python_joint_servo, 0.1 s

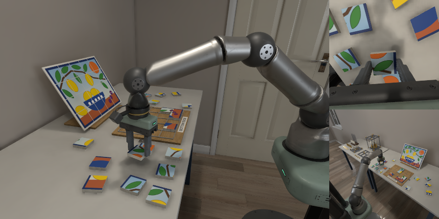R joints -26 49 -1 61 1 70 -50, 640 281 52, 0 0 -100, 96 -27 0, 53. Torso joints 406. Base. Camera 445 789 415, 20 -90 -38, -97 -23 2
arm.servo_j([-0.446, 0.848, -0.017, 1.061, 0.014, 1.230, -0.868])
arm.gripper.move(0.053)
torso.move(0.406)
base.move(0.000, 0.000, 0.000)

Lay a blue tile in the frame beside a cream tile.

arm.servo_j([-0.401, 0.799, -0.041, 1.105, 0.031, 1.236, -0.814])
arm.gripper.move(0.040)
